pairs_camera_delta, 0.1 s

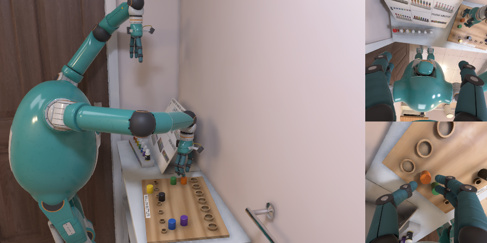R 7 215 1416, -6 96 27, -50 20 -84, 34, tips 0 -26 146, 12 25 147, -12 25 147. L -207 -294 1485, -2 95 32, 33 31 -89, 126, tips 0 75 145, 12 -74 147, -12 -74 147. Base. Camera 723, 3 -95 -32

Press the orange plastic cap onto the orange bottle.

R: position x=+0 y=+13 z=+6 grip=+1 thumb thumb_x=+0 thumb_y=+0 thumb_z=+0 index index_x=+0 index_y=+0 index_z=+0 middle middle_x=+0 middle_y=+1 middle_z=+0 | L: position x=+0 y=+0 z=+0 | base forward=+0 left=+0 turn_left=+0.0
